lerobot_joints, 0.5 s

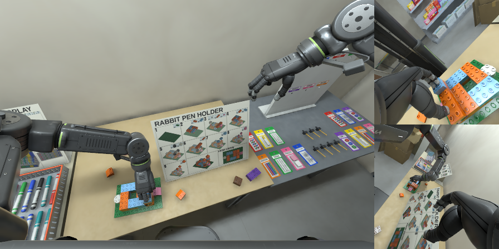R joints 95 65 -78 105 123 -79 -44, 448 -219 422, 0 0 -100, 6 100 0, 51, tips 13 8 105, 20 71 105, 6 71 105, -8 34 55, -18 33 50. L joints 78 43 -119 112 102 -66 -108, 294 160 96, 6 2 -100, 98 18 6, 50, tips 12 -7 104, 20 -69 105, 5 -69 105, -8 -34 55, -18 -33 50. Torso joints 818. Base. Head 0 52. Camera 127 -1 702, 62 0 -78, 0 -100 0
{"right_j1.pos": 94.9, "right_j2.pos": 65.4, "right_j3.pos": -77.8, "right_j4.pos": 105.2, "right_j5.pos": 122.5, "right_j6.pos": -78.7, "right_j7.pos": -44.5, "right_grip.pos": 64, "right_thumb_x.pos": 12.8, "right_thumb_y.pos": 7.5, "right_thumb_z.pos": 104.6, "right_index_x.pos": 19.6, "right_index_y.pos": 71.2, "right_index_z.pos": 105.1, "right_middle_x.pos": 5.5, "right_middle_y.pos": 71.5, "right_middle_z.pos": 105.3, "right_ring_x.pos": -8.4, "right_ring_y.pos": 33.6, "right_ring_z.pos": 55.4, "right_little_x.pos": -18.1, "right_little_y.pos": 32.6, "right_little_z.pos": 49.9, "left_j1.pos": 78.4, "left_j2.pos": 42.6, "left_j3.pos": -119.5, "left_j4.pos": 112.2, "left_j5.pos": 102.1, "left_j6.pos": -65.9, "left_j7.pos": -108.2, "left_grip.pos": 62, "left_thumb_x.pos": 12.3, "left_thumb_y.pos": -7.0, "left_thumb_z.pos": 104.0, "left_index_x.pos": 19.9, "left_index_y.pos": -69.4, "left_index_z.pos": 104.9, "left_middle_x.pos": 5.2, "left_middle_y.pos": -69.0, "left_middle_z.pos": 104.6, "left_ring_x.pos": -8.1, "left_ring_y.pos": -34.2, "left_ring_z.pos": 55.1, "left_little_x.pos": -18.1, "left_little_y.pos": -32.7, "left_little_z.pos": 49.9, "t1.pos": 818.3, "forward.pos": 0.0, "left.pos": 0.0, "turn_left.pos": 0.0, "pan.pos": 0.0, "tilt.pos": 51.6}

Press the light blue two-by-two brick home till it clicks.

{"right_j1.pos": 95.0, "right_j2.pos": 65.5, "right_j3.pos": -77.7, "right_j4.pos": 105.4, "right_j5.pos": 122.6, "right_j6.pos": -78.8, "right_j7.pos": -44.3, "right_grip.pos": 64, "right_thumb_x.pos": 13.0, "right_thumb_y.pos": 7.7, "right_thumb_z.pos": 104.6, "right_index_x.pos": 20.4, "right_index_y.pos": 71.8, "right_index_z.pos": 105.4, "right_middle_x.pos": 5.5, "right_middle_y.pos": 71.3, "right_middle_z.pos": 105.2, "right_ring_x.pos": -8.4, "right_ring_y.pos": 33.6, "right_ring_z.pos": 55.6, "right_little_x.pos": -17.5, "right_little_y.pos": 32.8, "right_little_z.pos": 49.1, "left_j1.pos": 79.2, "left_j2.pos": 43.5, "left_j3.pos": -119.4, "left_j4.pos": 113.9, "left_j5.pos": 100.6, "left_j6.pos": -65.6, "left_j7.pos": -106.7, "left_grip.pos": 69, "left_thumb_x.pos": 12.4, "left_thumb_y.pos": -7.4, "left_thumb_z.pos": 104.0, "left_index_x.pos": 19.0, "left_index_y.pos": -74.1, "left_index_z.pos": 105.8, "left_middle_x.pos": 5.2, "left_middle_y.pos": -75.9, "left_middle_z.pos": 106.6, "left_ring_x.pos": -8.1, "left_ring_y.pos": -34.3, "left_ring_z.pos": 55.3, "left_little_x.pos": -17.8, "left_little_y.pos": -33.0, "left_little_z.pos": 49.7, "t1.pos": 817.6, "forward.pos": 0.0, "left.pos": -0.1, "turn_left.pos": 0.0, "pan.pos": 0.2, "tilt.pos": 51.7}
